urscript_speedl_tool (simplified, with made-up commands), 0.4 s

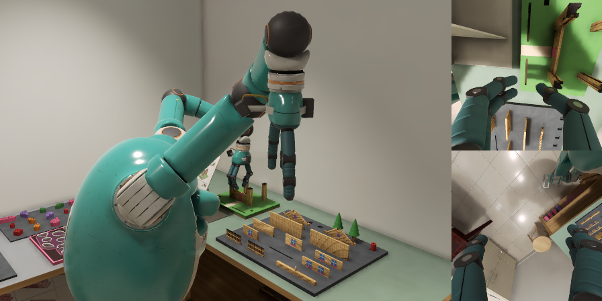R 99 264 748, 0 100 0, -1 0 100, 126, tips 0 -75 146, 12 74 147, -12 74 147. L 56 665 1764, -8 100 -4, 76 8 64, 30, tips 0 24 145, 12 -23 147, -12 -23 146. Base. Camera 789, 0 28 96, 100 0 0

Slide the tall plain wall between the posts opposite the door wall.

right: speedl(in_tool([0.000, 0.000, 0.000, 0.00, 0.00, 0.00]), a=5)
right: rq_move(0)
right: set_thumb([0.000, 0.000, 0.000])
right: set_index([0.000, 0.000, 0.000])
right: set_middle([0.000, 0.000, 0.000])
left: speedl(in_tool([-0.244, -0.085, 0.028, -0.06, -0.01, 0.00]), a=5)
left: rq_move(195)
left: set_thumb([0.000, 0.000, 0.000])
left: set_index([0.000, 0.000, 0.000])
left: set_middle([0.000, 0.000, 0.000])
set_base([0.000, 0.000, 0.000])
